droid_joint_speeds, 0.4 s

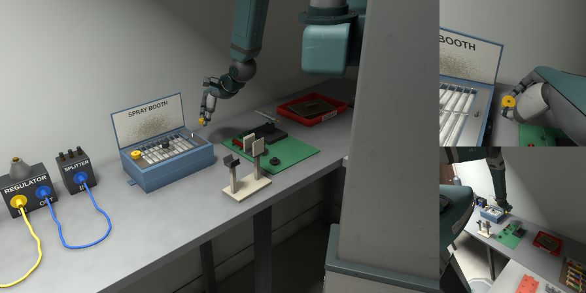R joints -65 76 90 -30 35, 288 558 106, -24 32 -92, 80 60 0, 11, tips 16 29 125, 15 67 125, 7 44 64. Torso joints 951. Camera -653 119 590, 80 33 -49, 35 -93 -7

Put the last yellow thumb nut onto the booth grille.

[-0.21, -0.01, 0.05, -0.04, 0.01, 1.00, 0.000, 0.000, 0.000, 0.000, 0.000, 0.000, 0.000, 0.003, -0.001, 0.000]
